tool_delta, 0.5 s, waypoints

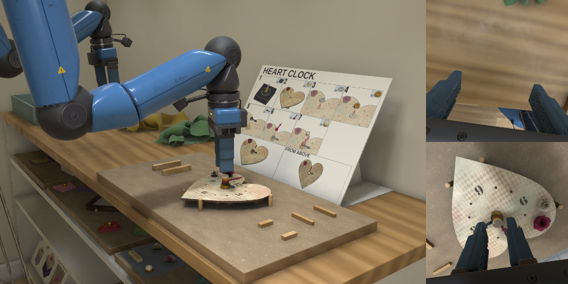R 21 286 922, 2 100 1, -19 -1 98, 28. L -320 192 1404, 8 100 2, 54 -3 -84, 94. Base. Camera 384, 0 25 97, 100 1 0

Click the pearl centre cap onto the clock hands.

R535486438491476500500 L500500500 B500500500
